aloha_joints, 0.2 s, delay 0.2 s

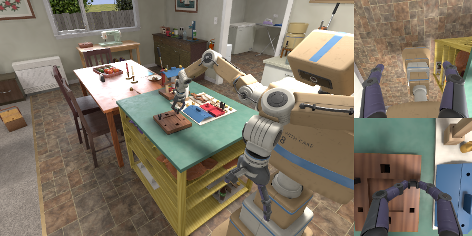R joints 2 114 -62 77 -30 21 -95, 120 -796 68, -2 -26 -96, -100 4 1, 18, tips 0 -17 145, 0 18 145. L joints 135 -12 -121 68 -70 54 -103, 407 41 264, 0 0 -100, 0 -100 0, 126, tips 0 75 146, 0 -74 147. Torso joints 483. Base. Camera 764 242 768, -44 -72 -53, -85 53 -2
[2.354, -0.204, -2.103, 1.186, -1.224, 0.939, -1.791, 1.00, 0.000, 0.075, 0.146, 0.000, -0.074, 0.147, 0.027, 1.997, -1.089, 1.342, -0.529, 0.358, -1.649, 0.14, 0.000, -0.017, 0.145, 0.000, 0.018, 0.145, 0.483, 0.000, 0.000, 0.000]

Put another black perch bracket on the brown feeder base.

[2.354, -0.200, -2.102, 1.189, -1.224, 0.937, -1.791, 1.00, 0.000, 0.075, 0.146, 0.000, -0.074, 0.147, 0.027, 2.011, -1.087, 1.345, -0.535, 0.372, -1.651, 0.32, 0.000, -0.030, 0.145, 0.000, 0.029, 0.146, 0.483, 0.000, 0.000, 0.000]
